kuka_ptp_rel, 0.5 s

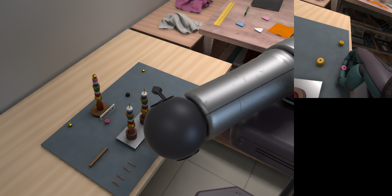R joints -68 94 -40 115 67 13 96, 381 -28 770, 33 -6 -94, -19 -98 0, 5, tips 18 32 106, 18 60 107, 7 43 71, -9 40 63, -21 39 57. Torso joints 801. Base. Camera 60 566 1512, 45 -58 -68, -79 -61 -1

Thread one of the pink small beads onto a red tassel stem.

PTP_REL {A1 -4.52, A2 -12.67, A3 -8.49, A4 7.37, A5 -7.12, A6 1.25, A7 -7.72}
GRIP(0.0)
SET_middle({middle_x 0.1, middle_y 0.1, middle_z -4.8})
SET_ring({ring_x -0.9, ring_y -0.1, ring_z -4.2})
SET_little({little_x -0.6, little_y 0.5, little_z -2.5})
